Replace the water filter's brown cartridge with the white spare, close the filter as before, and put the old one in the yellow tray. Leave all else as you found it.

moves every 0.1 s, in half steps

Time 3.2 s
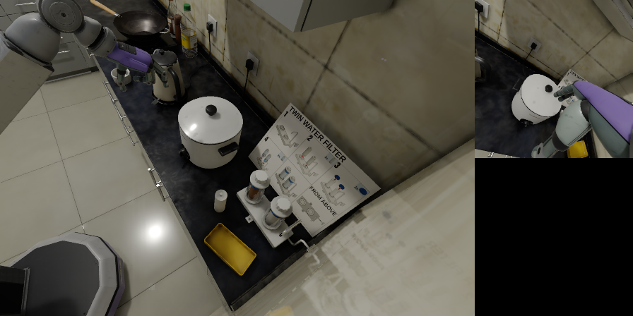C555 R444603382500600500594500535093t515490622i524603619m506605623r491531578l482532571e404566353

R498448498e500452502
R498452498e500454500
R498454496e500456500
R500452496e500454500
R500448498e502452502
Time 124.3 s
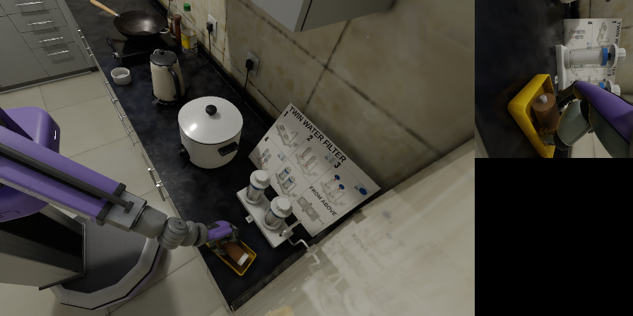C555 R514692292552574457564500577039t515518622i523573623m506572624r491528564l482531556e450642298

Rt500499500i500501500m500501500r501500500l501500500
Rt500496500i500504500m500504500
R500496498r500500499
R500476498t500499500m500504500r500500503l500500504
R500450500502500502500
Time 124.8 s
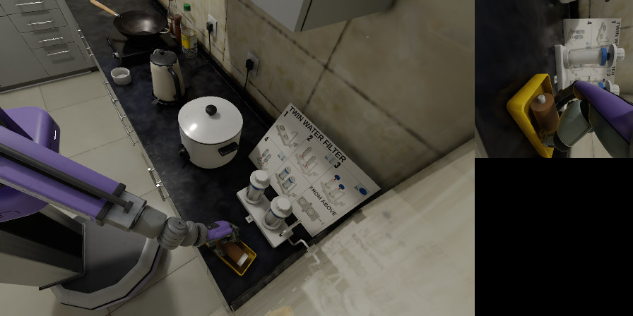C555 R514690292552574457564500577046t515515622i523577623m506576624r492528565l482531557e450641297

R500428500507500507500r499501505l500500506
R502416498513500514500t500501500m500501499r499501506l500500508
R501412494518500523500t500501500l500501505
R503408493524500528500t500501500r500500505l500502504
R503410493526500530500r500501503l500502504
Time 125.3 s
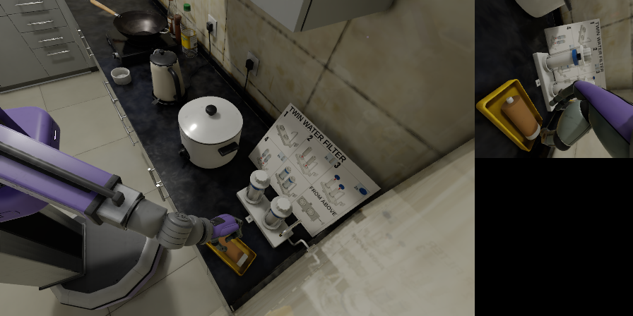C555 R514670292540586467564500577046t515517622i523577623m506578623r491529573l482532565e455620293

R503412493526500530500r500501503l500501503
R504428497521500525500m500499500r500501502l500500504
R504448501515500517500r500501502l500500503
R502472502508500511500
R502488500
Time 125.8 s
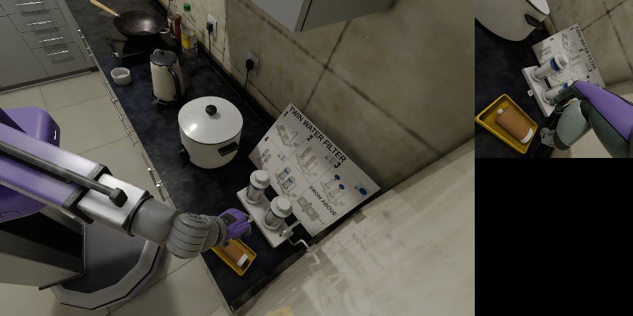C555 R514654292523596481564500577045t515517622i523577623m506577623r492531578l482532570e464605287

hold
hold
hold
hold
hold
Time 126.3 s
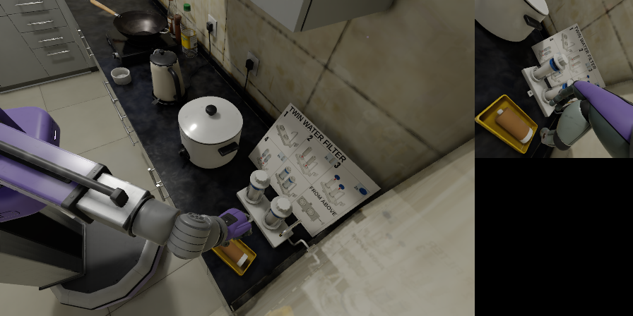C555 R514654292522596481564500577045t515517622i523577623m506577623r492531578l482532570e464604286

hold
hold
hold
hold
hold
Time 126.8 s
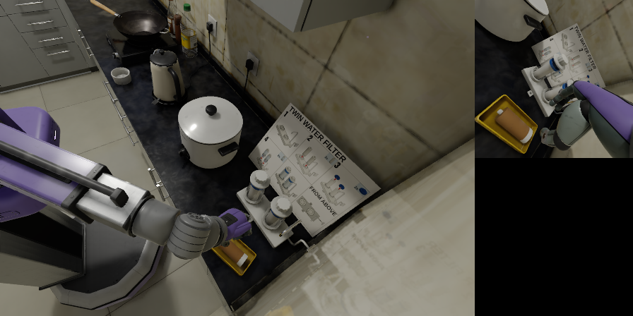C555 R514654292522596481564500577045t515517622i523577623m506577623r492531578l482532570e464604286

done
